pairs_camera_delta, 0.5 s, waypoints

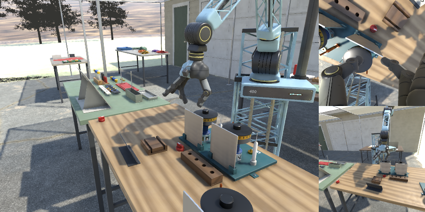R 144 -24 937, -2 94 35, -81 -22 54, 46, tips 0 -35 176, 30 125 157, 0 34 178, -30 124 157. Base. Camera 1362, -3 -94 -33

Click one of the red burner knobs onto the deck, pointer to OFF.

position x=-55 y=+74 z=-33 rotation rx=+5.4 ry=+27.4 rz=+2.9 grip=+1 thumb thumb_x=+0 thumb_y=-1 thumb_z=+0 index index_x=+0 index_y=+0 index_z=+0 middle middle_x=+0 middle_y=-1 middle_z=+1 ring ring_x=+0 ring_y=+0 ring_z=+0 | base forward=+0 left=+0 turn_left=+0.0
